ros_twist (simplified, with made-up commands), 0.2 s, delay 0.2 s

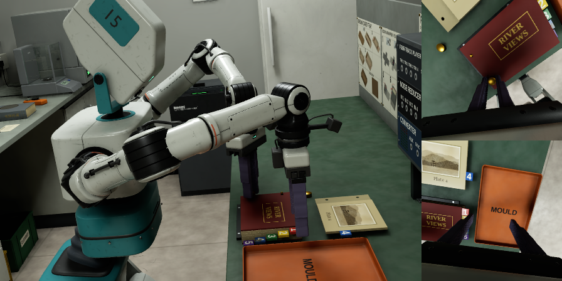R 503 -292 102, 1 0 -100, 2 -100 0, 96. L 399 -8 55, -1 0 -100, -49 -87 0, 21. Camera 443 -1336 608, -10 95 -29, 99 7 -11

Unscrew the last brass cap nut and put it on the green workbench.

right_twist: {linear: {x: 0.000, y: 0.000, z: 0.000}, angular: {x: 0.00, y: 0.00, z: 0.00}}
right_gripper: {position: 0.096}
left_twist: {linear: {x: -0.004, y: -0.001, z: 0.001}, angular: {x: 0.04, y: 0.00, z: 2.25}}
left_gripper: {position: 0.000}
